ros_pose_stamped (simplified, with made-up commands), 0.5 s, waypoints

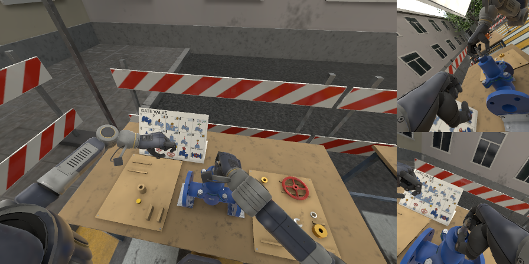R 433 2 1008, 23 34 -91, 97 -1 24, 10, tips 18 29 106, 18 65 108, 6 43 74, -10 40 66, -22 39 60. L 478 202 998, 17 -42 -89, -33 83 -45, 13, tips 18 -27 107, 17 -67 107, 6 -43 74, -10 -40 66, -22 -39 59. Base. Camera 112 14 1516, 70 12 -70, 17 -99 0
right_pose: {position: {x: 0.4334, y: 0.0022, z: 1.0081}, orientation: {x: -0.678, y: -0.704, z: -0.208, w: 0.037}}
right_gripper: {position: 0.0102}
right_thumb: {thumb_x: 0.0177, thumb_y: 0.0291, thumb_z: 0.1059}
right_index: {index_x: 0.0176, index_y: 0.0650, index_z: 0.1076}
right_middle: {middle_x: 0.0065, middle_y: 0.0435, middle_z: 0.0743}
right_ring: {ring_x: -0.0098, ring_y: 0.0405, ring_z: 0.0660}
right_little: {little_x: -0.0216, little_y: 0.0392, little_z: 0.0597}
left_pose: {position: {x: 0.4779, y: 0.2016, z: 0.9977}, orientation: {x: -0.181, y: 0.955, z: -0.229, w: 0.044}}
left_gripper: {position: 0.0133}
left_thumb: {thumb_x: 0.0176, thumb_y: -0.0268, thumb_z: 0.1066}
left_index: {index_x: 0.0173, index_y: -0.0669, index_z: 0.1075}
left_middle: {middle_x: 0.0063, middle_y: -0.0432, middle_z: 0.0741}
left_ring: {ring_x: -0.0099, ring_y: -0.0401, ring_z: 0.0659}
left_little: {little_x: -0.0216, little_y: -0.0392, little_z: 0.0594}
base: {forward: 0.0000, left: 0.0000, turn_left: 0.000}

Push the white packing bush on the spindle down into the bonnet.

right_pose: {position: {x: 0.4355, y: 0.0019, z: 0.9990}, orientation: {x: -0.678, y: -0.704, z: -0.207, w: 0.036}}
right_gripper: {position: 0.0103}
right_thumb: {thumb_x: 0.0170, thumb_y: 0.0292, thumb_z: 0.1062}
right_index: {index_x: 0.0173, index_y: 0.0651, index_z: 0.1079}
right_middle: {middle_x: 0.0059, middle_y: 0.0435, middle_z: 0.0741}
right_ring: {ring_x: -0.0102, ring_y: 0.0405, ring_z: 0.0662}
right_little: {little_x: -0.0214, little_y: 0.0393, little_z: 0.0597}
left_pose: {position: {x: 0.4783, y: 0.2017, z: 0.9975}, orientation: {x: -0.181, y: 0.955, z: -0.229, w: 0.043}}
left_gripper: {position: 0.0134}
left_thumb: {thumb_x: 0.0176, thumb_y: -0.0266, thumb_z: 0.1067}
left_index: {index_x: 0.0171, index_y: -0.0667, index_z: 0.1073}
left_middle: {middle_x: 0.0062, middle_y: -0.0433, middle_z: 0.0743}
left_ring: {ring_x: -0.0099, ring_y: -0.0402, ring_z: 0.0655}
left_little: {little_x: -0.0215, little_y: -0.0387, little_z: 0.0590}
base: {forward: 0.0002, left: 0.0001, turn_left: 0.000}
